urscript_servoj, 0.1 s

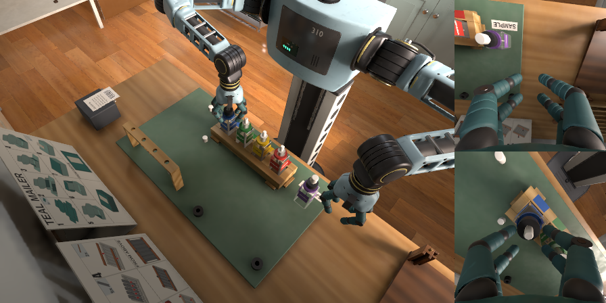R joints 100 38 -105 128 -89 79 132, 337 -87 944, 0 0 -100, -73 68 0, 40, tips 19 -29 131, 19 27 131, -19 27 131, -19 -27 131. L joints 124 80 -117 114 -82 94 128, 410 363 1026, 0 0 -100, -9 100 0, 24, tips 18 20 131, 19 -20 131, -19 -20 131, -19 20 131. Torso joints 705. Base. Camera 793 360 1659, -40 -40 -83, -71 70 1
servoj([1.7395, 0.6692, -1.8292, 2.2344, -1.5580, 1.3718, 2.2956]) # right
rq_move(164) # right
set_thumb([0.019, -0.029, 0.131]) # right
set_index([0.019, 0.027, 0.131]) # right
set_middle([-0.019, 0.027, 0.131]) # right
set_ring([-0.019, -0.027, 0.131]) # right
servoj([2.1634, 1.3961, -2.0414, 1.9845, -1.4354, 1.6373, 2.2274]) # left
rq_move(200) # left
set_thumb([0.018, 0.020, 0.131]) # left
set_index([0.019, -0.020, 0.131]) # left
set_middle([-0.019, -0.020, 0.131]) # left
set_ring([-0.019, 0.020, 0.131]) # left
set_torso([0.705])
set_base([0.000, 0.000, 0.0000])

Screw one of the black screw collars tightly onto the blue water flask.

servoj([1.7356, 0.6618, -1.8260, 2.2417, -1.5640, 1.3713, 2.1048]) # right
rq_move(166) # right
set_thumb([0.019, -0.028, 0.131]) # right
set_base([0.000, 0.000, 0.0002])
